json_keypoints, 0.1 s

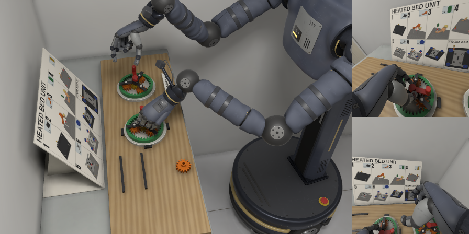R 701 -124 261, 26 39 -89, 83 -55 0, 38, tips 15 10 124, 15 82 126, 6 44 74, -10 40 66, -21 39 59. L 680 -16 79, 21 -41 -89, -89 -46 0, 11, tips 15 -28 124, 16 -66 125, 6 -43 74, -10 -40 66, -22 -39 60. Camera 886 908 1096, -22 -64 -73, -94 34 -1
{"right": {"points": [670.1, -170.8, 367.3, 676.9, -108.4, 261.0, 724.9, -140.2, 261.0], "thumb": [15.0, 10.5, 124.2], "index": [15.0, 82.3, 125.7], "middle": [6.2, 43.7, 74.1], "ring": [-9.7, 40.3, 66.1], "little": [-20.9, 39.4, 59.2]}, "left": {"points": [655.5, 32.8, 186.1, 666.5, -22.9, 79.3, 694.2, -8.8, 79.3], "thumb": [15.3, -28.3, 124.2], "index": [15.6, -65.6, 125.4], "middle": [6.2, -43.3, 74.4], "ring": [-9.9, -40.2, 66.5], "little": [-21.6, -38.9, 60.0]}}

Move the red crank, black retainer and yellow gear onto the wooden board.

{"right": {"points": [669.9, -171.0, 367.3, 676.8, -108.6, 261.0, 724.6, -140.3, 261.1], "thumb": [15.0, 10.6, 124.3], "index": [15.0, 82.4, 125.7], "middle": [6.2, 43.7, 74.2], "ring": [-9.7, 40.4, 66.2], "little": [-20.6, 39.3, 59.2]}, "left": {"points": [655.4, 32.5, 186.4, 669.1, -21.8, 79.6, 691.3, -10.5, 79.6], "thumb": [15.3, -32.3, 124.2], "index": [15.5, -61.6, 125.4], "middle": [6.1, -43.3, 74.6], "ring": [-10.0, -40.8, 65.8], "little": [-21.4, -39.0, 60.1]}}
